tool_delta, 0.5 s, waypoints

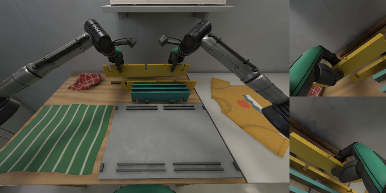R 146 263 473, -1 100 9, 0 -9 100, 4, tips 16 35 124, 25 54 125, 9 54 125, -10 42 56, -22 42 51. L -131 264 467, -1 100 9, -1 9 -100, 4, tips 16 -36 124, 24 -56 125, 9 -55 125, -10 -42 56, -22 -42 51. Base. Head 0 31. Camera 1198, 0 71 70, 100 0 0

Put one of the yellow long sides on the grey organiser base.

R446392491501500500496t505530486i495486494m496485492r500500500l500500500 L554609489499500499496t505470486i496517493m497514493r500499500l500500500 B500500500 E500499
